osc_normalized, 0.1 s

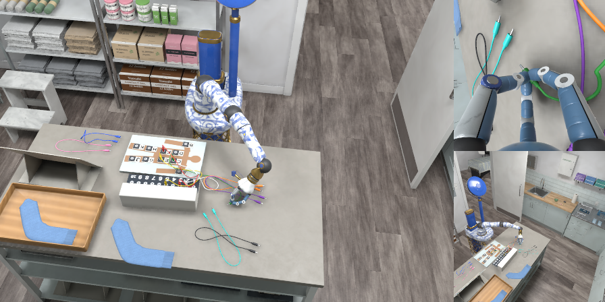R 700 233 32, 42 -56 -72, -43 57 -70, 1, tips 0 -6 143, 9 1 144, -10 1 144. Base. Camera 1857 306 1796, -64 -6 -76, -11 99 1

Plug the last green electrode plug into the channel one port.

[-0.006, -0.006, 0.018, 0.000, 0.000, -0.014, 0.77, 0.000, 0.007, -0.006, -0.006, -0.006, -0.006, 0.006, 0.000, -0.006, 0.000, 0.000, 0.000]
